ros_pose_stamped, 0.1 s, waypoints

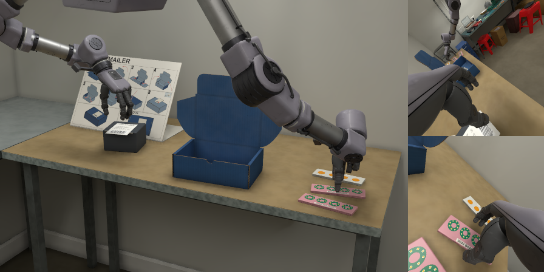R 416 -450 835, 0 0 -100, 86 50 0, 66, tips 15 6 124, 24 87 125, 5 87 125, -11 40 66, -27 38 60. L 119 192 956, 0 -1 -100, -17 99 -1, 66, tips 15 -7 125, 24 -87 125, 5 -87 126, -11 -40 66, -27 -38 59. Base. Camera -804 -1121 1415, 67 67 -32, 71 -71 1
right_pose: {position: {x: 0.4155, y: -0.4500, z: 0.8348}, orientation: {x: -0.498, y: -0.867, z: -0.001, w: 0.001}}
right_gripper: {position: 0.0661}
right_thumb: {thumb_x: 0.0154, thumb_y: 0.0062, thumb_z: 0.1242}
right_index: {index_x: 0.0242, index_y: 0.0871, index_z: 0.1255}
right_middle: {middle_x: 0.0050, middle_y: 0.0874, middle_z: 0.1251}
right_ring: {ring_x: -0.0113, ring_y: 0.0402, ring_z: 0.0660}
right_little: {little_x: -0.0270, little_y: 0.0375, little_z: 0.0596}
left_pose: {position: {x: 0.1193, y: 0.1922, z: 0.9559}, orientation: {x: -0.084, y: 0.996, z: -0.006, w: 0.001}}
left_gripper: {position: 0.0655}
left_thumb: {thumb_x: 0.0146, thumb_y: -0.0068, thumb_z: 0.1245}
left_index: {index_x: 0.0242, index_y: -0.0871, index_z: 0.1251}
left_middle: {middle_x: 0.0050, middle_y: -0.0875, middle_z: 0.1255}
left_ring: {ring_x: -0.0113, ring_y: -0.0398, ring_z: 0.0659}
left_little: {little_x: -0.0271, little_y: -0.0378, little_z: 0.0591}
base: {forward: 0.0000, left: 0.0000, turn_left: 0.000}

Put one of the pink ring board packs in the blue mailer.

right_pose: {position: {x: 0.4159, y: -0.4491, z: 0.8168}, orientation: {x: -0.498, y: -0.867, z: 0.002, w: -0.003}}
right_gripper: {position: 0.0670}
right_thumb: {thumb_x: 0.0154, thumb_y: 0.0060, thumb_z: 0.1242}
right_index: {index_x: 0.0240, index_y: 0.0873, index_z: 0.1255}
right_middle: {middle_x: 0.0050, middle_y: 0.0878, middle_z: 0.1251}
right_ring: {ring_x: -0.0116, ring_y: 0.0408, ring_z: 0.0653}
right_little: {little_x: -0.0273, little_y: 0.0375, little_z: 0.0596}
left_pose: {position: {x: 0.1200, y: 0.1926, z: 0.9564}, orientation: {x: -0.084, y: 0.996, z: -0.007, w: 0.002}}
left_gripper: {position: 0.0648}
left_thumb: {thumb_x: 0.0147, thumb_y: -0.0067, thumb_z: 0.1245}
left_index: {index_x: 0.0241, index_y: -0.0873, index_z: 0.1251}
left_middle: {middle_x: 0.0050, middle_y: -0.0873, middle_z: 0.1256}
left_ring: {ring_x: -0.0113, ring_y: -0.0405, ring_z: 0.0662}
left_little: {little_x: -0.0274, little_y: -0.0381, little_z: 0.0593}
base: {forward: 0.0001, left: -0.0002, turn_left: 0.000}
